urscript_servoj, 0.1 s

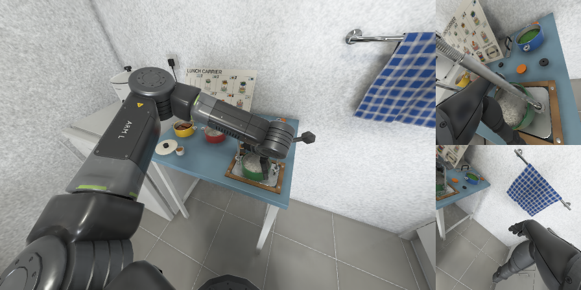R joints 123 79 -68 115 -80 95 -155, 395 -341 1101, 0 0 -100, 97 26 0, 96, tips 15 -12 123, 21 106 124, 4 106 125, -13 107 122, -28 104 102. L joints 118 30 -115 112 68 -90 123, 510 155 855, 0 0 -100, -75 -66 0, 96, tips 15 29 113, 21 -122 114, 4 -123 115, -13 -123 111, -28 -117 92. Torso joints 189. Base. Head 34 35. Camera 144 48 1279, 59 46 -67, 55 -83 -9
servoj([2.1534, 1.3747, -1.1845, 2.0093, -1.4015, 1.6619, -2.7016]) # right
rq_move(0) # right
set_thumb([0.015, -0.012, 0.123]) # right
set_index([0.021, 0.106, 0.124]) # right
set_middle([0.004, 0.106, 0.125]) # right
set_ring([-0.013, 0.107, 0.122]) # right
set_little([-0.028, 0.104, 0.102]) # right
servoj([2.0591, 0.5224, -2.0061, 1.9482, 1.1930, -1.5662, 2.1550]) # left
rq_move(0) # left
set_thumb([0.015, 0.029, 0.113]) # left
set_index([0.021, -0.122, 0.114]) # left
set_middle([0.004, -0.123, 0.115]) # left
set_ring([-0.013, -0.123, 0.111]) # left
set_little([-0.028, -0.117, 0.092]) # left
set_torso([0.189])
set_base([0.000, 0.000, 0.0000])
set_head([0.5950, 0.6043])

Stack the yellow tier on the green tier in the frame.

servoj([2.1459, 1.3797, -1.1892, 2.0146, -1.4044, 1.6533, -2.7027]) # right
servoj([2.1387, 0.5331, -1.9639, 1.9398, 1.2808, -1.6036, 2.0919]) # left
set_thumb([0.015, 0.031, 0.112]) # left
set_index([0.021, -0.124, 0.113]) # left
set_middle([0.004, -0.124, 0.114]) # left
set_ring([-0.013, -0.125, 0.110]) # left
set_little([-0.029, -0.120, 0.089]) # left
set_torso([0.192])
